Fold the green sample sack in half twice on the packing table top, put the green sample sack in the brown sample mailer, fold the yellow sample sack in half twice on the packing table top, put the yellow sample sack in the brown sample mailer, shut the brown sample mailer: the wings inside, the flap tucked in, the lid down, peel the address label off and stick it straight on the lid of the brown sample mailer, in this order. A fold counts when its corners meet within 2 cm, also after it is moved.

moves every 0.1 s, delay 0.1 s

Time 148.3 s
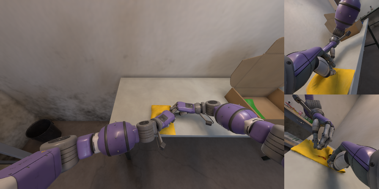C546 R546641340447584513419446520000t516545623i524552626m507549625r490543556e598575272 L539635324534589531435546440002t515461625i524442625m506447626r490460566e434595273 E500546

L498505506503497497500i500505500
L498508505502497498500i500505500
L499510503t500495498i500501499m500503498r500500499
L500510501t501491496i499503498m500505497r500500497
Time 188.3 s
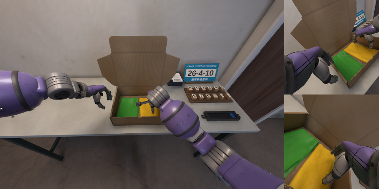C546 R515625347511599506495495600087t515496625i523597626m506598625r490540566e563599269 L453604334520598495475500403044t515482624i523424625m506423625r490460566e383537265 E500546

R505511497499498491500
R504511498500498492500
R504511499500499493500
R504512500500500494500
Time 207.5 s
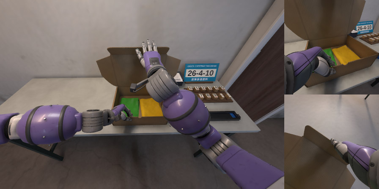C546 R505566356493569572493428569029t556603574i526642599m504653602r483645597e563594276 L483624323550587501503500400000t516460625i525447626m506446625r490457555e392560272 E500546

R500520494503500500500t500501500i501501497e507509483 Lt502483494i496513495
R500522495503500500500i501501497 Lt502482493m499506497
R500524496503500500500i501501498 Lt502487496i497511496m500503499
R500522497502500500500t501500500i501497502
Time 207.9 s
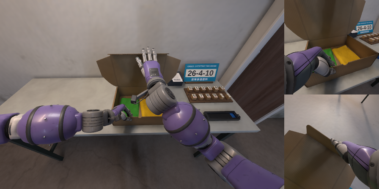C546 R505574353493565576494424564030t556604574i526645596m504653602r483645597e566598269 L483624323550587501503500400000t515460625i524447626m506447625r490457555e392560272 E500546

R499516498501500500500t499500500i501499499 Lt502486495i497512495m500504498
R499511499t499500500i501497501 Lt502484494m500505498
R500507501t498501500i501500497 Lt503482493i497513494m500506497
hold
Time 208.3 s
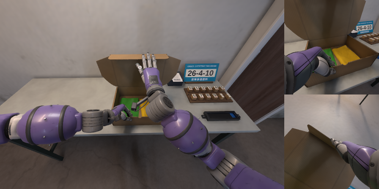C546 R504579352492563578494422562030t556604574i527644596m504653602r483645596e567601263 L483624323550587501503500400000t516460625i525448626m506447625r490457555e392560272 E500546

R500502501t498501500i501500497 Lt502482493
Rt501500500i500500501r500498502
R500503501500500500500i499499503r500498503
R500506502501500500500i499500503m500499501
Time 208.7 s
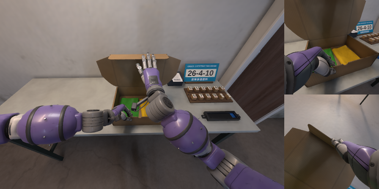C546 R504579352493563578494422562030t556604574i528644594m504654601r483646596e567601263 L483624323550587501503500400000t516460625i525448626m507447625r490457555e392560272 E500546

R500510503502500500500
R500515505503500500500
R499519507503500501500i500498502m500499501r500497503
R499520508504500501500
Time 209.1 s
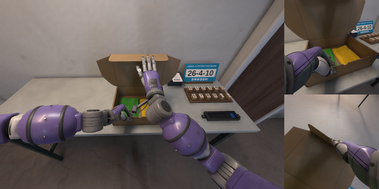C546 R504583354493559581494419558030t556604574i527645595m504653602r482647595e567603261 L483624323550587501503500400000t516460625i525448626m507447625r490457555e392560272 E500546

R500519508504500500500i500498502r500497504e499503493
R500519508504500500500i500498503r500497504e499503495
R500517507503500501500r500496505
R499514505502500501500r500498502
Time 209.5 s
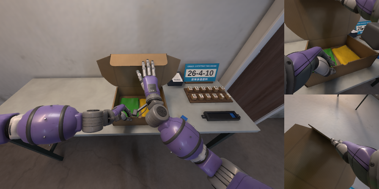C546 R504589357492553585495415552030t556604574i527644596m504653602r482646597e566604257 L483624323550587501503500400000t516460625i525448626m507447625r490457555e392560272 E500546

R500509503r500498502
hold
Rm500499501r500496504
hold
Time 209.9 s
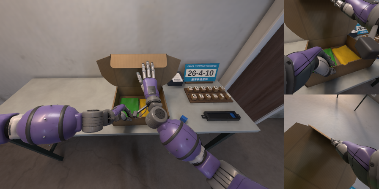C546 R504592358492551586495414550030t556604574i527644597m504654601r482646596e565605256 L483624323550587501503500400000t516460625i525448626m507447625r490457555e392560272 E500546

Ri500499501
Rm500499502r500496504 Lt503482493i495514494m499505498
R500499501
R500494499498500500500i500498502
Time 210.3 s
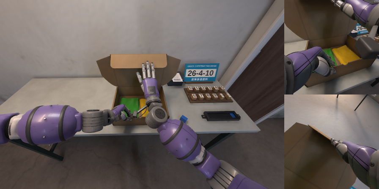C546 R504592358492551586495414551030t556604574i527644597m504654601r482645597e565605256 L483624323550587501503500400000t516460625i524447626m506447625r490457555e392560272 E500546

R501487496497500500500m499500500r501496505 Lt502487496i498511496m500503499
R501479493495500500500m500499500r501496505
R502473492494500500500
R502469493494500499500i499500500m500500499r500498502e506490517 Lt502487495
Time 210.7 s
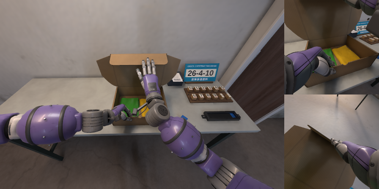C546 R504585355492555583495416554028t556604574i527642598m504653603r483643600e566604257 L483624323550587501503500400000t516460625i524447626m507446626r490457555e392560272 E500546

R503467496495500499500i500501499m500501499e505488521
R504465499495499500500
R506471500496499502500i500501499r500502497
R509475498496499506500r500503496 Lt502486495i497511495
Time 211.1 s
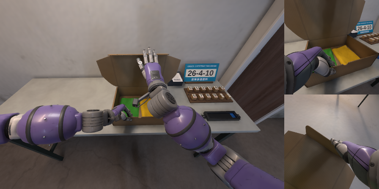C546 R506571354492561579494421560029t556604574i527643598m504653602r483641601e568600266 L483624323550587501503500400000t516461625i524448626m507447626r490457555e392560272 E500546

R515483493495499510500
R521491489495498514500
R529498488494497517500r500501500e526501482 Lt502485494m500504498
R537502490494497518500e536498476 Lt502483494i496512495
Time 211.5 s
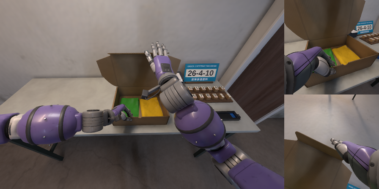C546 R512565350479564574505425566029t556604574i527643597m504653602r483644597e571598266 L483624323550587501503500400000t516460625i525448626m507447626r490457555e393560272 E500546

R544504493494498517500 Lt502482493i496513494m499505497
R546505494494498517500 Lt502484494i496512495m499504498
R547506494494497517500 Lt502487496i497511496m499502499
R547506493494497517500 Lt502485495m500503499
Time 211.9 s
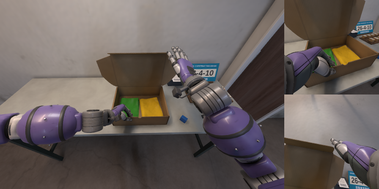C546 R530567347460563567521435573029t556604574i527643597m504653602r483645598e587596255 L483624323550587501503500400000t516460625i524448626m506447625r490457555e392560272 E500546

R540505494495498514500 Lt502487496m500503499
R529504496496499511500e524485477 Lt502486495i496511495
R518503499498499507500 Lt502484494i496512495m500504498
R508501500499500503500 Lt502482493i496513494m499505497
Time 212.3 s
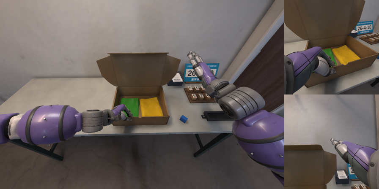C546 R545568344447558561530445578029t556604574i526643597m504653602r483645598e601590241 L483624323550587501503500400000t516461625i524448626m507447626r490457555e392560272 E500546

Lt502484494i496512495m499504498
Lt502482493i495513494
Lm500505498
Lt502487495i498510496m500503499
hold
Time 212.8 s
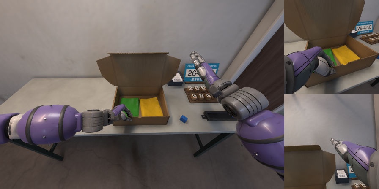C546 R546569344446558561531446578029t556604574i526643597m504653602r483645598e603588240 L483624323550587501503500400000t515460625i523448626m506447625r490457555e392560272 E500546

Rt510493504i500496505m500498503r500498501
Rt522468521i499488513m501487512r501476517
Rt514438538i498473522m502475518r504426518
Rt481415546i498472520m502461519r507402482
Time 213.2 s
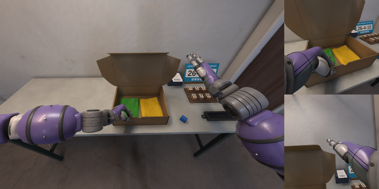C546 R546569344446558561531446578038t572587585i526636606m505646610r483630609e603589240 L483624323550587501503500400000t516461625i524448626m506447626r490457555e392560272 E500546

Rt447417532m501466512r506424454
Rt450442513i499486506
Rt465469499
Rt485486497r500499493
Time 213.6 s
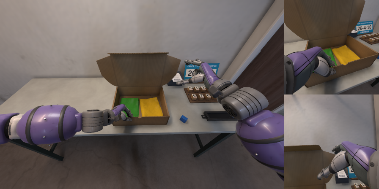C546 R546569344446558561531446578096t527496626i524608623m506608625r490540573e603589240 L483624323550587501503500400000t516461625i524448626m506447626r490457555e392560272 E500546

Rt492494498r500501495
hold
Rt498500500
hold
Rt499507502i500494502m500497500 Lt501489497i498508497m500502499
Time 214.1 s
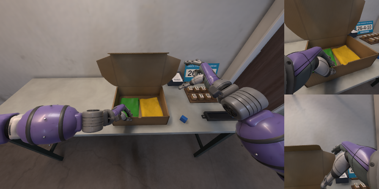C546 R546569344446558561531446578096t516487623i524605624m506607625r490540567e603589240 L483624323550587501503500400000t516461625i524448626m506447626r490457555e392560272 E500546

R501501500500500501500t500512502i500487502m500492500 Lt501496499i499503499m500501500
R503501501499499503500t500511501i500484501m500488500 Lt500501500i500499500m500499500
R505501502498499505500t500511500m500488500 Li500499500
R507502502497499507500t500509500i500491500m500488500 Lt500502500i500498500m500498500
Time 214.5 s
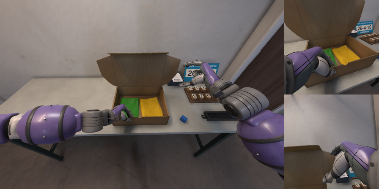C546 R546569344444557560531447579079t515499625i524590626m506597625r490540566e603588240 L483624323550587501503500400001t516462625i524446626m506446626r490457555e392560272 E500546

R508502502497499509500t500510500i500489500m500488500 L499499500t500502500i500498500m500497500
R509501503497499509500t500511500i500489500m500488500 L497495500t500505500i500494500m500495500r500501501
R510501504496498510500t500510500i500490500m500488500 L491485500t500510499i500487500m500490499r500502505
R511502505496498512500t500509500m500495500 L484475500501499499500t500514500i500484500m500486500r500503506
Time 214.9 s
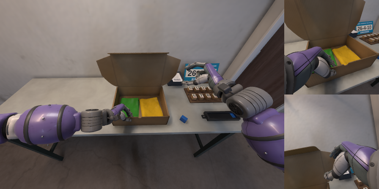C546 R550569345436552557536455582053t515512625i524578626m506582626r490540566e605587238 L482622323550587501503499400009t516466625i524442626m506442626r490457556e392559272 E500546

R512503506495498513500t500502500m500495500 L474469504502498495500t499514500i499486500m500485500r500502507
R511503507495498513500t500503500m500497500 L467469508502496491500i499492499r500501505
R512503508495498513500t500501499i500499499m500497499r500500499 L460469512503494488500r500500504
R512504509495498513500t500508499i500496499m500496499r500500498 L457471514504493485500m500499500
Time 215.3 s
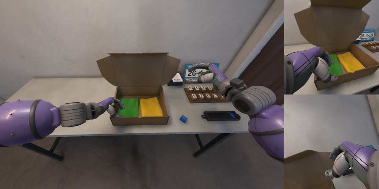C546 R554570348425542551541468586043t515517625i524574626m506575626r490540566e609583238 L471609325557582506507502400039t515480625i523427626m506426625r490460564e384551263 E500546

R511503509496498513500t500502500i500501500m500499500r500499500 L457473516504493484500
R511503509496498512500r500500501 L458474518504492484500r500500501
R509503510496498510500r500500501 L462475521504492484500
R508503511497499509500 L466478523504492483500
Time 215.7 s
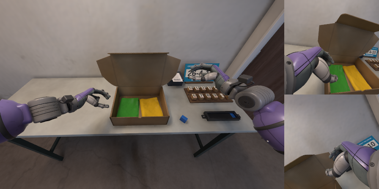C546 R558571352417531546542482589039t515520625i524574625m506574625r490540566e613577239 L454597333573566518519505402040t515481625i523426625m506426625r490460566e377544248 E500546

R507503511497499508500t500499500 L470481525504492483500
R507503511497499507500 L471482526504492483500
R507503511498499506500 L472482527505492483500
R506503511498499506500 L472483526505492484500
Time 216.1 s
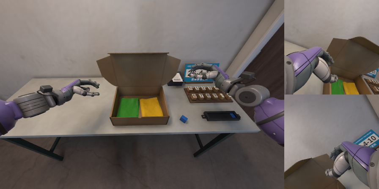C546 R561572356413523543542490590040t515520625i524575626m506574625r490540566e615571242 L441588343584545529531505405040t515481625i523426625m506426625r490460566e376545244 E500546

R507503512497500507500 L471482526504491484500
R506503512497499507500 L473481527504492484500
R504503517498499506500 L479484531504493486500
R500503525499499504500 L485487536503494488500
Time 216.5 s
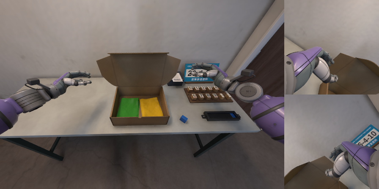C546 R564573361410516541542498591040t515519625i524575626m506574625r490540566e614572246 L430580355588523541542502409040t515481625i523426625m506426625r490460566e377553243 E500546

R495503536499500503500 L494490543502496493500
R492504544 L503492548501498497500
R491504539 L507494541
R493503529 L506495529
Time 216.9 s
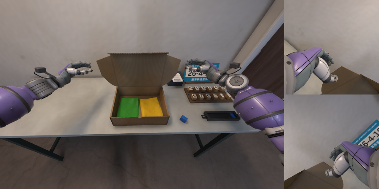C546 R561574376410513540541500591040t515519625i524575626m506574625r490540566e604579259 L428575373588513545546500411040t515481625i523426625m506426625r490460566e382557256 E500546

R497501514 L502498514
hold
R500500500 L500500500
hold
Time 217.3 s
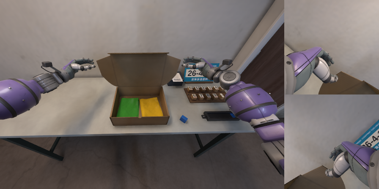C546 R560574382410514541541500591040t515519625i524575626m506574625r490540566e599579267 L429575379588514546546500411040t515481625i523426625m506426625r490460566e385556264 E500546

Rt500503500i500497500m500498500 Lt500496500i500501501m500503500
R497500500t500506500i500494500m500495500 L503500500t500494500i500504501m500505500
R493500499 L507500500t500494500i500505500m500505500
R486500499t500505500i500494500m500495500 L515500500t500494500i500507500m500505500
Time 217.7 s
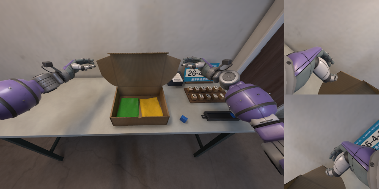C546 R559574382410514541541500591033t515523625i524571626m506571625r490540566e599579266 L430575379588514546546500411033t515477625i523428626m506429625r490460566e385556263 E500546

R481500499t500505500i500494500m500495500 L521500501t500495500i500507500m500505500
R478500500t500505500i500494500m500495500e501496503 L523501501t500495500i500506500m500505500
R478500500t500505500i500494500m500495500 L523500501t500495500i500507500m500506500
R483500499t500505500i500494500m500495500 L518500500t500495500i500507500m500506500
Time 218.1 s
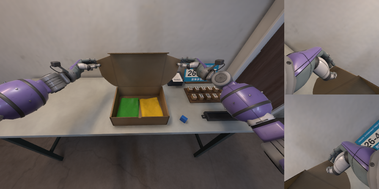C546 R551574382410514541542500591020t515529625i524563626m506565625r490540566e599579267 L438575379588514546546500411020t515471625i523436626m506435626r490460566e387558265 E500546

R488500499t500505500i500494500m500495500 L513500500t500495500i500507500m500506500
R494499500t500505500i500494500m500495500 L506499500t500494500i500507500m500506500
Rt500505500i500494500m500495500 Lt500494500i500507500m500506500
Rt500505500i500494500m500495500 Lt500494499i500506499m500506499
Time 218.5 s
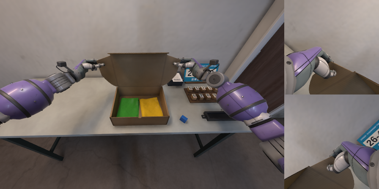C546 R547574382410514541542500591008t515535625i524556626m506559625r490540566e598579268 L443574379588514546546500411006t515465625i524444626m506443626r490460566e389561266 E500546

Rt500505500i500495500m500495500 Lt500499500i500503499m500506500
Rt500501499i500498499m500495499 Lt501491497i499506498m500502499r500500499
Rt500505498i499495498m500499499 Lt502484494i498507497m499505496r500500497
Rt501514495i498492496m500497497r500500498 Lt502477491i497510496m499508494
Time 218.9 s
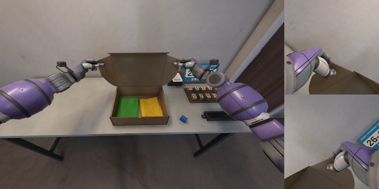C546 R547574382410514541541500591003t515535625i524553626m506553625r490540566e598578268 L443574379588514546546500411001t515463625i524448626m507447626r490460566e388561266 E500546

R500501500t502523491i498492496m500494496r500500497 Lt502479491r500500497
R499503496500503499500t503526490i498493497m500493497r500500497 L501501497500498500500t502480492r500500497
R498503491500506500500m500495498r500500497 L502502492500495500500
R493503484500509500500t503523491r500500497 L505503484500491500500i498510496r500500497e501523482
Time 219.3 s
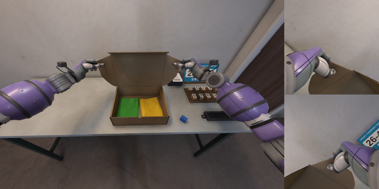C546 R546574380411514543543500590000t515536625i524549625m506551623r490540563e599579267 L444575378587514547548500412000t515461624i523449626m506446625r490460562e389561265 E500546

R490503480500512500500r500500497 L509503480500488500500
R486503479501515500500 L514503478500486500500t502482493m499510495r500499497
R482503479501516500500t503522492i498493497m499493497r500501497e445548477 L521504478500484500500
R478503480500517500500e436542481 L527503480500484500500
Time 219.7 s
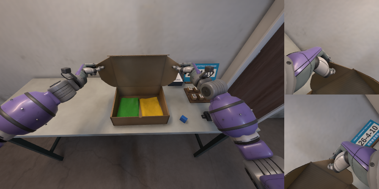C546 R543575373420514558558500581000t515538624i524550625m507552624r490540560e589593258 L446576371576515563564500423000t515459623i524448626m507445625r490459558e390572257 E500546

R475503484500517500500e434533485 L530503484500485499500t502485494i497512495r500499498
R477503489500515501500r500501498e444522489 L527503489501487499500
R479502493500510501500e462511493 L521502494501491499500t501482492m499508496
R483502496500504500500 L517501498500496499500
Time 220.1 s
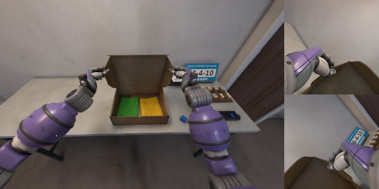C546 R537576367436514575576500565000t516538625i524552626m507553624r490542557e565607252 L453576365560514579579500439000t516461624i525447626m506446624r490458556e399585255 E500546

Ri497489495m499493497r500501499
hold
hold
R492501501t501515495i498493498m499495498 L508501500500504500500t500487496i497509497m500507498r500499500
